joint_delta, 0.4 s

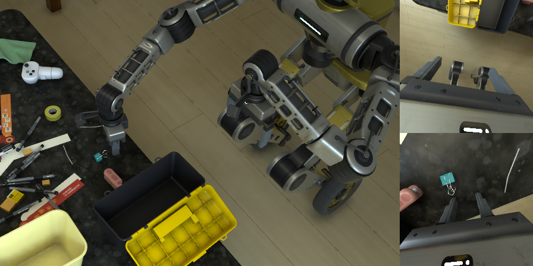R joints 62 19 -69 38 65 -76 33, 577 -235 13, 0 0 -100, -27 -96 0, 44. L joints 82 28 -62 108 90 -115 78, 392 94 311, 0 0 -100, 0 -100 0, 110. Torso joints 104. Camera 1110 669 1435, -43 -44 -79, -78 62 8

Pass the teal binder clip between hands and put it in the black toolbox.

R504508499528491504510500
